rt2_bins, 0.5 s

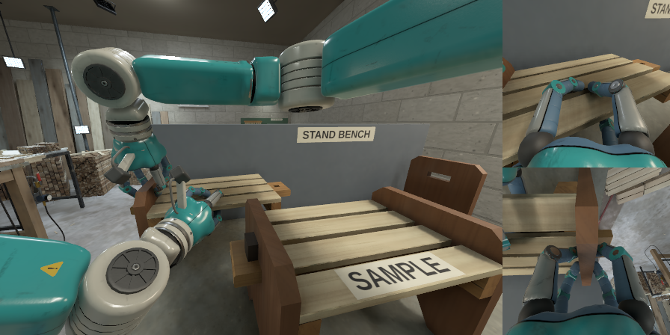R 552 -75 188, 36 -12 -93, 87 41 28, 22, tips 0 -17 122, 18 0 123, 0 18 122, -18 0 122. L 479 -178 161, 70 -71 -3, -51 -52 68, 11, tips 0 12 121, 13 0 122, 0 -12 120, -10 0 123. Base. Head -35 15. Camera 154 -54 326, 79 -56 -26, -58 -81 0

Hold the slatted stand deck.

0 129 129 126 127 128 128 208 127 109 139 157 128 148 125 155 146 101 128 147 128 128 128 128 128 128 255 128 128 128 128 128 128 128 128 128 128 128 128 128 128 128 128 128
